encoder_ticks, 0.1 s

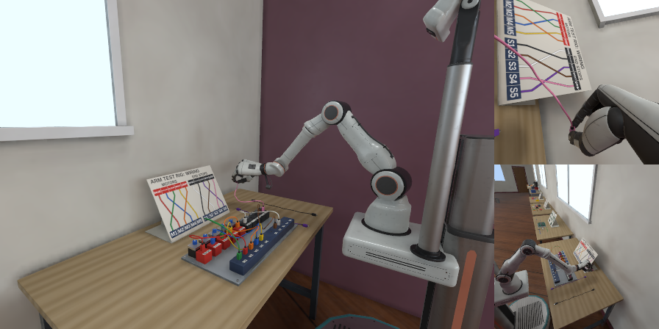R joints 13 36 103 -18 -46 -10, 851 -106 170, 71 -32 -62, 66 60 45, 0, tips 18 52 175, 23 80 177, 9 64 89, -15 60 80, -31 59 72. Torso joints 520. Base. Camera 69 1027 533, 52 -83 -19, -85 -53 2
2195,2456,3225,1840,1524,1938,0,18,52,175,23,80,177,9,64,89,-15,60,80,-31,59,72,520,0,0,2048

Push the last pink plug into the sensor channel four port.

2167,2337,3344,2017,1496,1991,0,23,72,168,26,63,171,9,64,89,-15,60,80,-30,59,72,520,0,0,2048
